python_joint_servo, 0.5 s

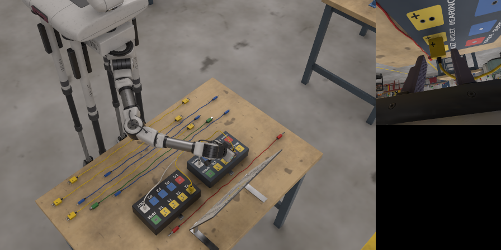R joints 36 75 -80 67 -67 72 114, 874 132 102, 0 72 -69, -100 0 0, 39. Torso joints 674. Base. Camera 1511 -815 1649, -45 45 -77, 70 71 1
arm.servo_j([0.624, 1.306, -1.388, 1.171, -1.164, 1.254, 1.988])
arm.gripper.move(0.039)
torso.move(0.674)
base.move(0.000, 0.000, 0.000)

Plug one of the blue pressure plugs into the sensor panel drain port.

arm.servo_j([0.717, 1.429, -1.321, 1.288, -1.089, 1.339, 2.095])
